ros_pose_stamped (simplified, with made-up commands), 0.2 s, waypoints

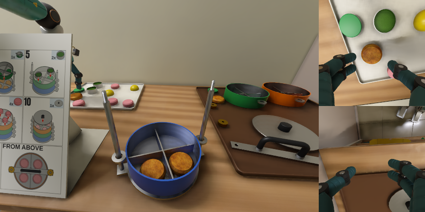R 457 -363 103, -1 0 -100, -33 95 0, 57, tips 0 -38 145, 12 37 146, -12 36 146. L 503 578 69, 0 0 -100, 10 -100 0, 56, tips 0 37 146, 12 -36 147, -12 -36 147. Base. Head 24 30. Camera 191 37 259, 79 35 -50, 41 -91 0
right_pose: {position: {x: 0.4565, y: -0.3634, z: 0.1029}, orientation: {x: 0.165, y: -0.986, z: 0.001, w: 0.004}}
right_gripper: {position: 0.0571}
right_thumb: {thumb_x: 0.0000, thumb_y: -0.0377, thumb_z: 0.1452}
right_index: {index_x: 0.0115, index_y: 0.0367, index_z: 0.1461}
right_middle: {middle_x: -0.0115, middle_y: 0.0363, middle_z: 0.1462}
left_pose: {position: {x: 0.5034, y: 0.5779, z: 0.0685}, orientation: {x: -0.999, y: -0.049, z: -0.002, w: 0.001}}
left_gripper: {position: 0.0561}
left_thumb: {thumb_x: 0.0000, thumb_y: 0.0373, thumb_z: 0.1456}
left_index: {index_x: 0.0115, index_y: -0.0358, index_z: 0.1468}
left_middle: {middle_x: -0.0115, middle_y: -0.0361, middle_z: 0.1466}
base: {forward: 0.0000, left: 0.0000, turn_left: 0.000}
head: {pan: 0.422, tilt: 0.525}

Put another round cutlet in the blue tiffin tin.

right_pose: {position: {x: 0.4566, y: -0.3636, z: 0.1032}, orientation: {x: 0.165, y: -0.986, z: 0.001, w: 0.004}}
right_gripper: {position: 0.0577}
right_thumb: {thumb_x: 0.0000, thumb_y: -0.0381, thumb_z: 0.1452}
right_index: {index_x: 0.0115, index_y: 0.0370, index_z: 0.1461}
right_middle: {middle_x: -0.0115, middle_y: 0.0366, middle_z: 0.1462}
left_pose: {position: {x: 0.5039, y: 0.5780, z: 0.0647}, orientation: {x: -0.998, y: -0.057, z: -0.003, w: 0.002}}
left_gripper: {position: 0.0567}
left_thumb: {thumb_x: 0.0000, thumb_y: 0.0376, thumb_z: 0.1457}
left_index: {index_x: 0.0115, index_y: -0.0361, index_z: 0.1468}
left_middle: {middle_x: -0.0115, middle_y: -0.0365, middle_z: 0.1467}
base: {forward: -0.0001, left: 0.0001, turn_left: 0.000}
head: {pan: 0.420, tilt: 0.523}
